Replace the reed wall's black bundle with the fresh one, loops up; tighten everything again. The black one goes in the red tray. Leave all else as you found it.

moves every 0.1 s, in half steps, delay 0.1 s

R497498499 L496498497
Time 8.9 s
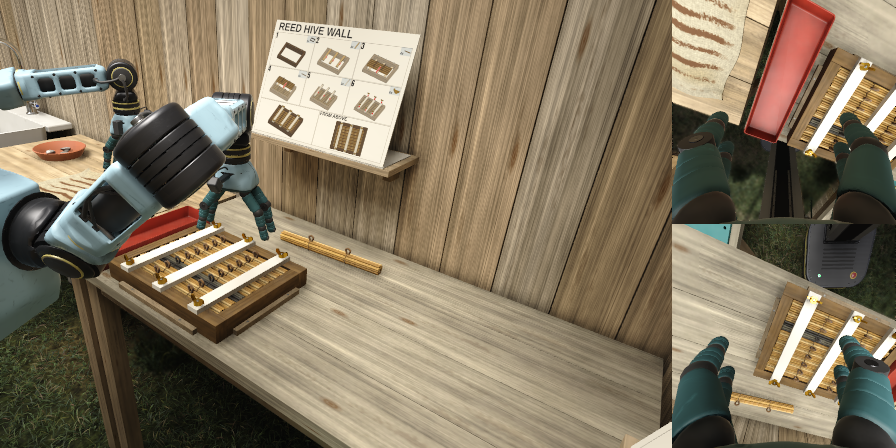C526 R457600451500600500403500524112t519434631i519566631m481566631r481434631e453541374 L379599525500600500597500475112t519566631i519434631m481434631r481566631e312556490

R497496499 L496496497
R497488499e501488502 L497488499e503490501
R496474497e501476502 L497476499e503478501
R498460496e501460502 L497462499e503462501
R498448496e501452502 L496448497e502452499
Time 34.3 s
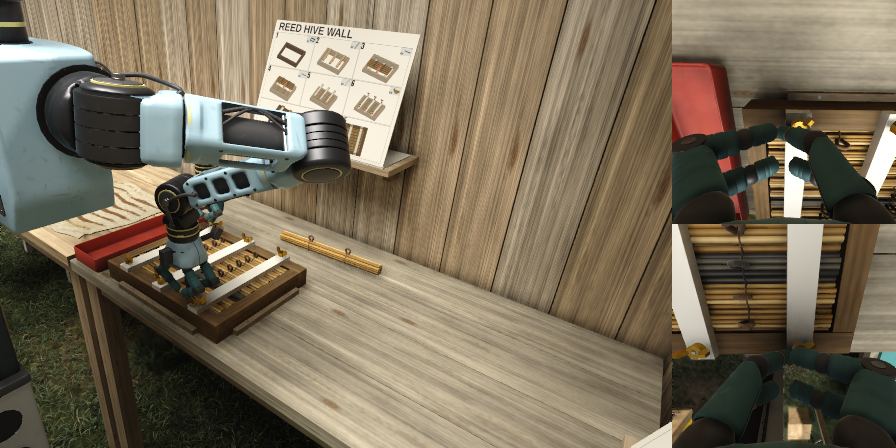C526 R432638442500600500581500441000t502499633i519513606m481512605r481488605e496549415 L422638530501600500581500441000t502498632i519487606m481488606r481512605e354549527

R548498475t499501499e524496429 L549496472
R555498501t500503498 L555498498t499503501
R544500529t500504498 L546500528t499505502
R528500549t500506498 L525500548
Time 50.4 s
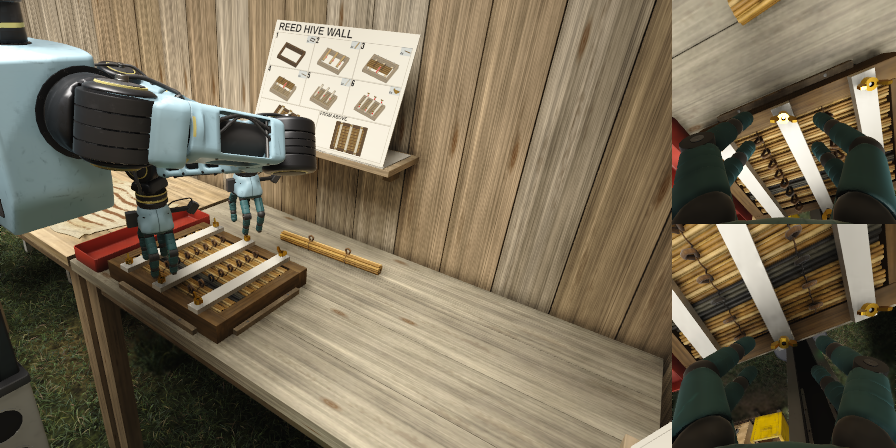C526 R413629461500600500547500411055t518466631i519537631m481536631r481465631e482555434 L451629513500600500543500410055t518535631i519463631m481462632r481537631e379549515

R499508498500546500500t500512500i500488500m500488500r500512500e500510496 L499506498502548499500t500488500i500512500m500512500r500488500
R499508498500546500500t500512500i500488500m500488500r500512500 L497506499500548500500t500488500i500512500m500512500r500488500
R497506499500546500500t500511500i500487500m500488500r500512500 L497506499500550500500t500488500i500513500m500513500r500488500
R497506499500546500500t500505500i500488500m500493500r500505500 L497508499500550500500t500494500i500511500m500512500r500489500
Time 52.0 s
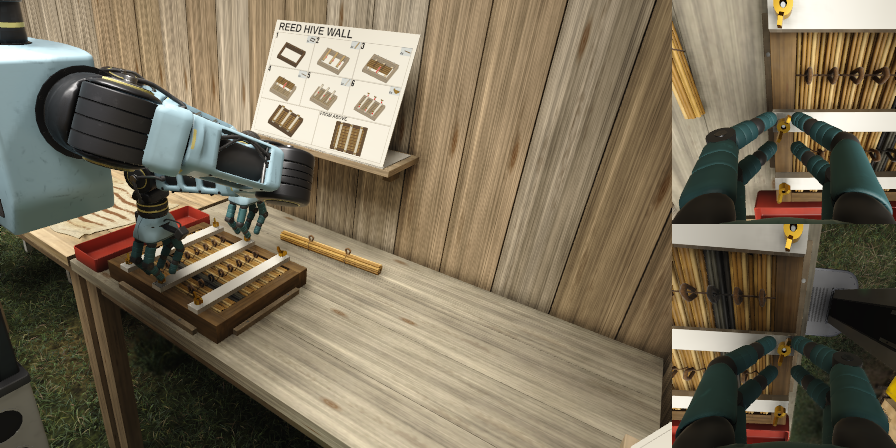C526 R413634461500600500442500419015t518485631i519515631m481515631r481485631e481566429 L451634513500600500434500425014t518515631i519485631m481485631r481516631e379552514

R499508498500546500500 L497506499502548499500
R499510498500544500500 L499506498500546500500
R499510498500534500500e497510495 L499508498500538500500
R499512498500520500500e497506499 L499512498500524500500
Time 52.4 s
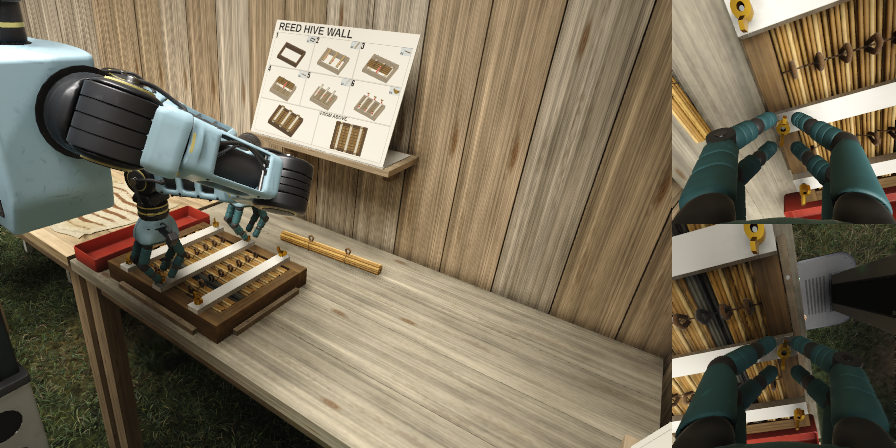C526 R413636461500600500423500436015t518485631i519515631m481515631r481485631e480569427 L451636513500600500416500445014t518515631i519485631m481485631r481516631e380553513

R499510498 L497512499
L497508499
R497502499
hold
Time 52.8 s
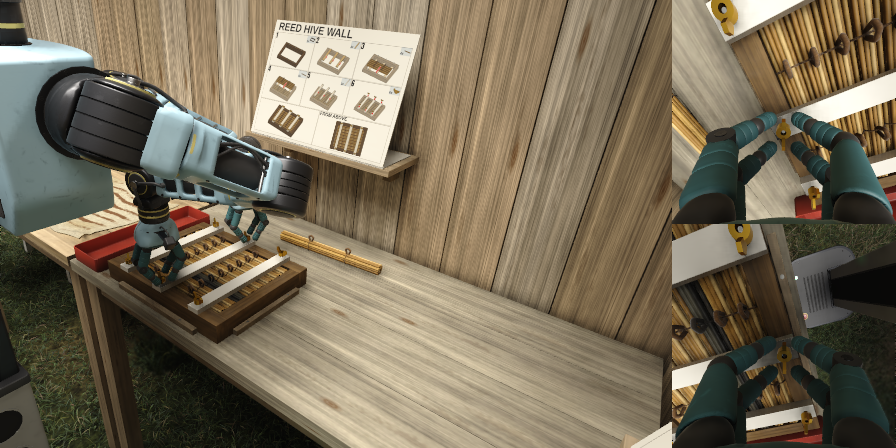C526 R413637461500600500421500439015t518485631i519515631m481515631r481485631e480570427 L451637513500600500414500449014t518515631i519485631m481485631r481516631e380554513

hold
R499500498
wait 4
Rt500505500i500495500m500496500r500504500 Lt500495500i500505500m500505500r500495500
R497500499 L497498499
Rt500505500i500495500m500495500r500505500 Lt500495500i500505500m500505500r500495500
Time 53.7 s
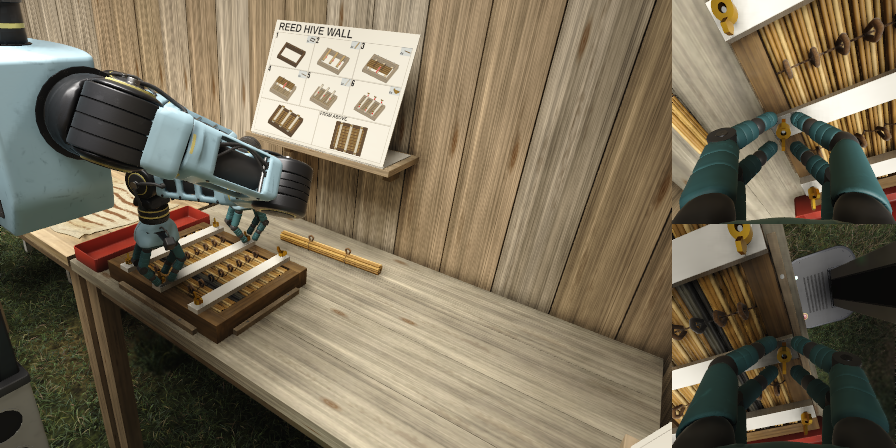C526 R413637461500600500421500439009t518488631i519513631m481513631r481487631e480570427 L451637513500600500414500449008t518512631i519488631m481487631r481513631e380554513

R497500499500494500500t500506500i500495500m500495500r500505500 L497496499500492500500t500495500i500506500m500505500r500495500
R499498498500458500500t500505500i500495500m500495500r500505500 L497498499500458500500t500495500i500505500m500505500r500495500
R499498498500418500500t500506500i500495500m500495500r500505500 L499498498500416500500t500495500i500506500m500505500r500495500
R497498499502386499500t500500499i500499500m500495500r500500499 L499498498500386500500t500497498i500504498m500504498r500497498
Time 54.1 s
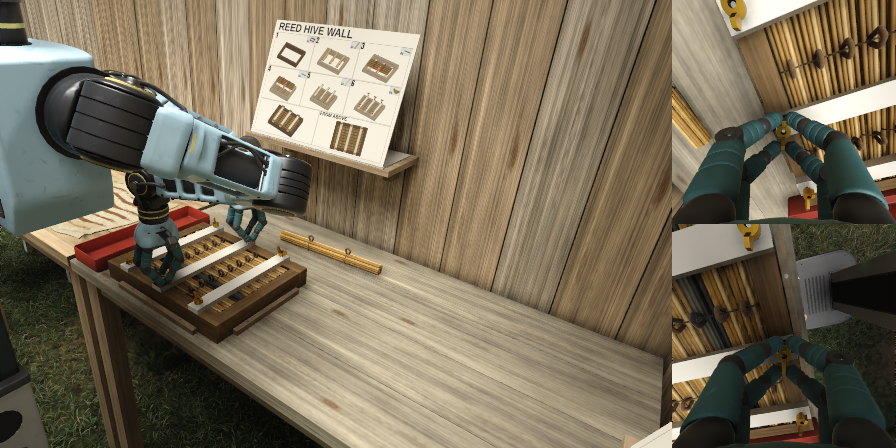C526 R413637461500600500435500424001t518493632i519510632m481508631r481490632e481568428 L451637513500600500426500433001t518508632i519491632m481491632r481508632e380554513

R497500499502374499500t500504498i500494497m500496498r500506497 L497498499500372500500t500492496i500511494m500511494r500490495
R499500498500370500500t500508496i500486493m500490495r500513494e500454530 L497500499500370500500t500488493i500518490m500518490r500483491e501496497
R500498500500370500500t500513494i500479489m500484491r500520490 L497498499500372500500t500487493i500520489m500519489r500482490
R500494500500380500500t500513493m500483490r500520490 L499494498502382499500i500519490m500518491
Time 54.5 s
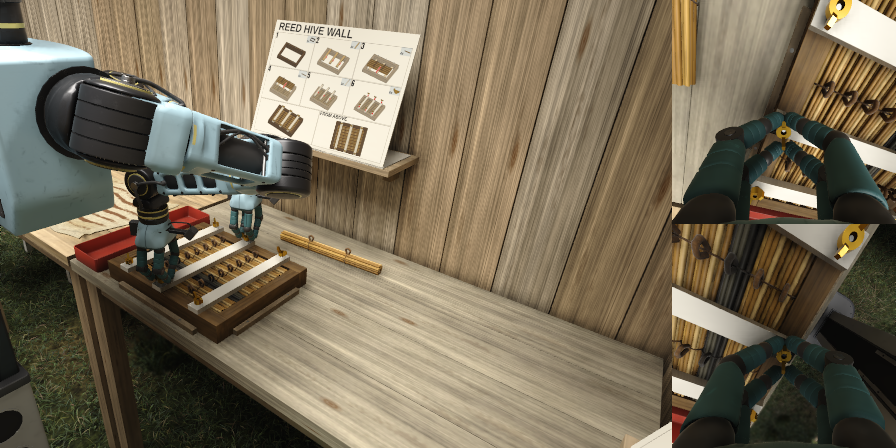C526 R413637461500600500504500400000t518494631i519509631m481507631r481492631e481561433 L451637513500600500491500400000t519507631i519492631m481492631r481507631e380554513

R499488498500392500500 L499488498500392500500
R499482498499406498500t500512494i500480489 L497482499500404500500r500483491
R502476499500416500500 L497474499500414500500
R514464502500440500500m500483491 L489464501500438500500
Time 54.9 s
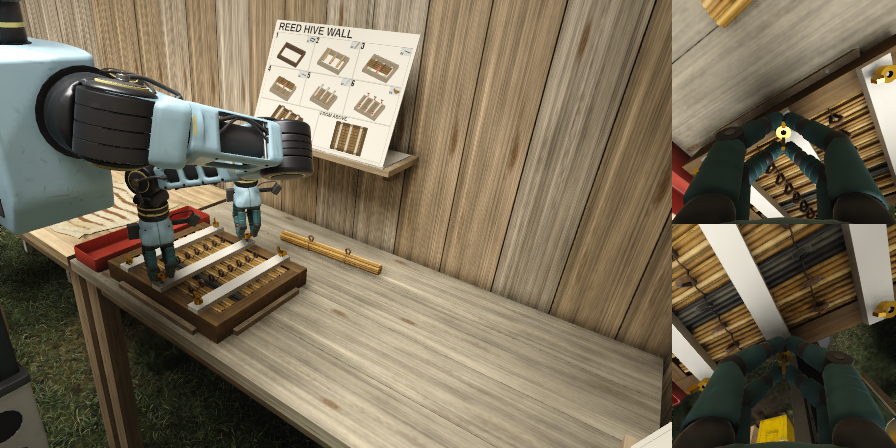C526 R413635461500600500559500419000t518494630i519509631m481507630r481492631e480555436 L451635513500600500549500413000t519507630i519492631m481492631r481507630e379552514

R535456506500466500500 L477456503500462500500
R578464515500482500500 L444464514500478500500
R620480523500488500500 L411478524501480502500
R650492527500488500500 L383492532501478502500
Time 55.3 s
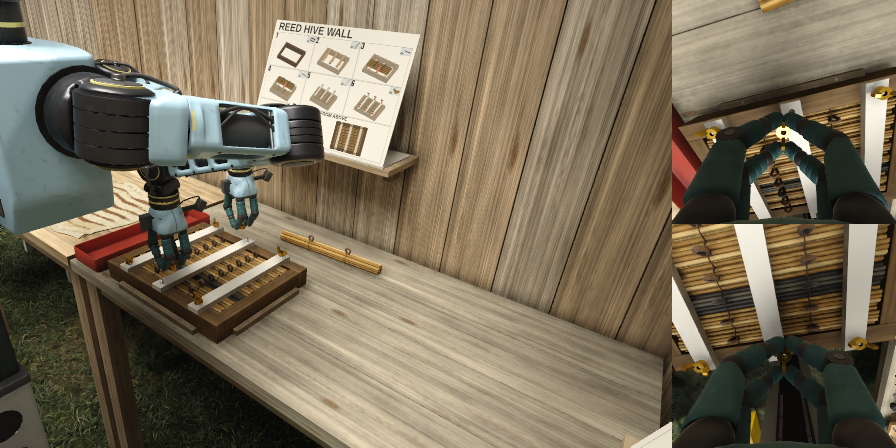C526 R424629463500600500572500431000t518494630i519508631m481507630r481492631e488547430 L444629515501600500565500424000t519507630i519492631m481492631r481507630e371548520

R663496530499488498500 L369496535499478503500
R665498531499486498500 L363498536498476501500
R665498531499486498500e534470428 L363500536498476501500
R665500531501486497500 L369510535499478503500
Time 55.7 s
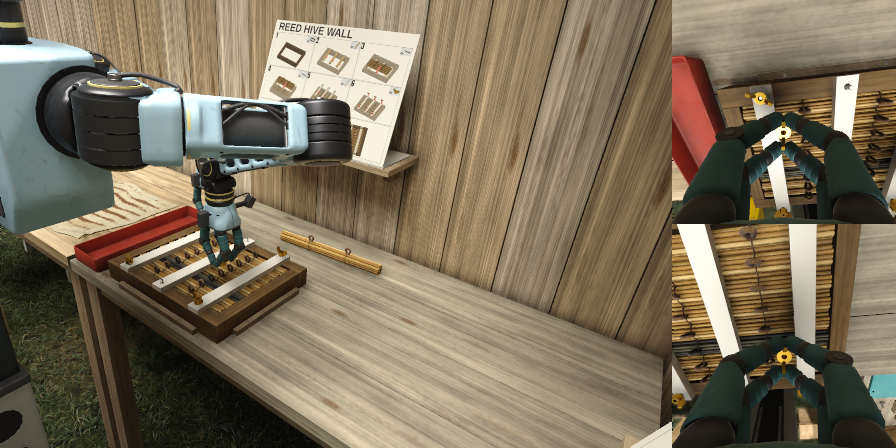C526 R452629469499600500577500436000t518494630i519508631m481507630r481492631e496542415 L422628522501600500575499434000t519507630i519492631m481492631r481507630e350545528

R658504530501488497500 L383522530499482503500
R627530522 L418544520499488503500
R586556513 L454560511
R544570506 L482562505t500492497i500514493m500512494r500489495
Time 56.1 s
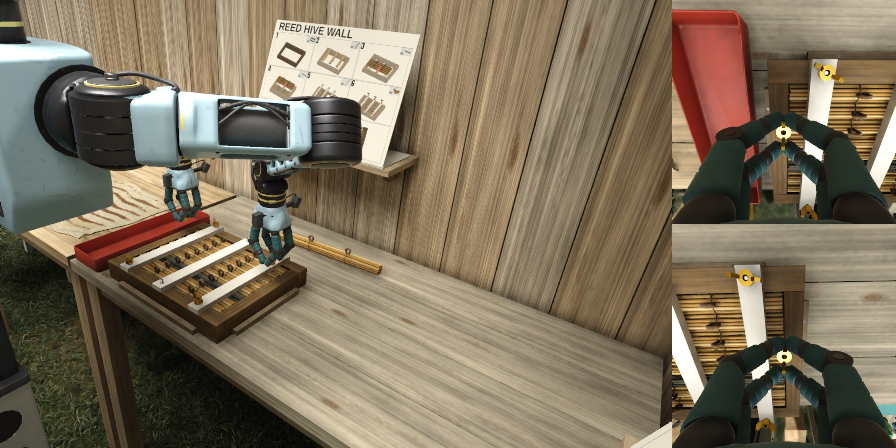C526 R475633473500600499580500440000t518494630i519508631m481507630r481492631e498542409 L406635526501600500581500441000t519507630i519492631m481492631r481507630e337546529

R517564502502498499500 L496550500i500515492m500513493r500488494
R502540499 L499530498t500490495i500517491m500515492r500486493
R496518497 Lt500488494i500519490m500517491r500484492
Li500518490
